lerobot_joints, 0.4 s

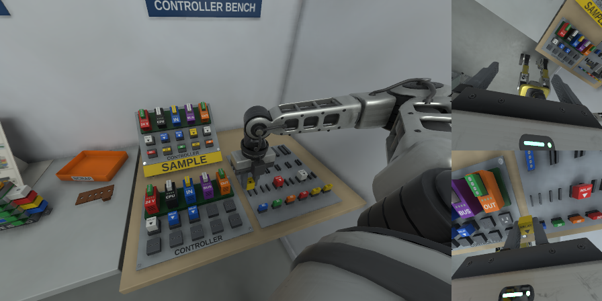R joints 98 76 -108 127 -95 80 69, 332 -299 92, 0 0 -100, -31 -95 0, 25. L joints 158 30 -123 84 -36 105 -136, 364 174 472, 0 0 -100, 0 -100 0, 110. Torso joints 397. Base. Head -36 38. Camera 110 -50 477, 64 -46 -62, -58 -81 0
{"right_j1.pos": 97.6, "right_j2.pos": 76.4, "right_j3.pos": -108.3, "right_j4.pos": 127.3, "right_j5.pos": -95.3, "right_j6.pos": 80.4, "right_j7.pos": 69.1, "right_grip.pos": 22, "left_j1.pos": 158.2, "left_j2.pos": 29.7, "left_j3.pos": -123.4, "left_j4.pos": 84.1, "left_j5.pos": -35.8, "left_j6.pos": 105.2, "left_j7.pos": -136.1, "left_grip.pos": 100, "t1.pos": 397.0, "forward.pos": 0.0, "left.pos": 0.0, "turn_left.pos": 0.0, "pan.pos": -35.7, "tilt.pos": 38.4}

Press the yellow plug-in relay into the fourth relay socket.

{"right_j1.pos": 94.4, "right_j2.pos": 55.9, "right_j3.pos": -107.0, "right_j4.pos": 123.9, "right_j5.pos": -95.5, "right_j6.pos": 77.4, "right_j7.pos": 86.4, "right_grip.pos": 0, "left_j1.pos": 158.3, "left_j2.pos": 29.7, "left_j3.pos": -123.5, "left_j4.pos": 84.1, "left_j5.pos": -35.7, "left_j6.pos": 105.2, "left_j7.pos": -136.1, "left_grip.pos": 100, "t1.pos": 397.0, "forward.pos": -0.2, "left.pos": 0.0, "turn_left.pos": 0.0, "pan.pos": -35.7, "tilt.pos": 38.4}
